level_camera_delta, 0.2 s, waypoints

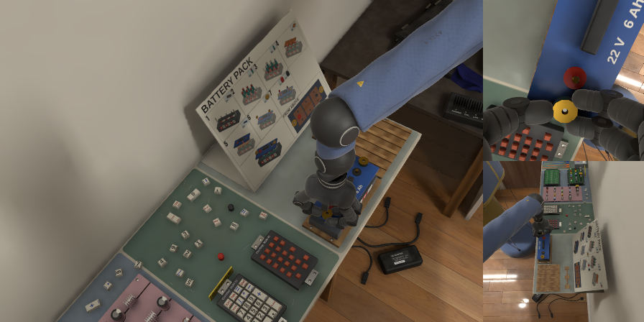R 112 1007 488, 0 100 0, 94 0 -34, 14, tips 0 -21 158, 15 18 160, -15 13 159. Base. Camera 1092, -8 83 55, 100 9 0

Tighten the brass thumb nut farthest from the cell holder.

R500500500500555500486t500511494i500490495m500492496 B500500500
